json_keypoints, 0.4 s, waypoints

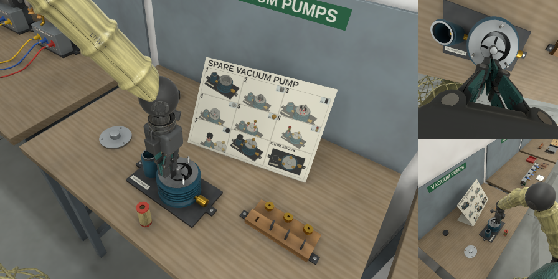R 600 -340 1028, 0 0 -100, 0 -100 0, 3. Base. Camera 237 -739 1653, 58 42 -70, 60 -80 2
{"arm": {"points": [600.2, -339.0, 1148.1, 600.0, -328.2, 1028.1, 599.9, -351.1, 1028.2]}, "base": [0.0, 0.0, 0.000]}

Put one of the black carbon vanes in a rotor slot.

{"arm": {"points": [599.5, -339.3, 1136.9, 599.2, -329.8, 1016.9, 599.1, -349.8, 1017.0]}, "base": [0.1, 0.0, 0.000]}
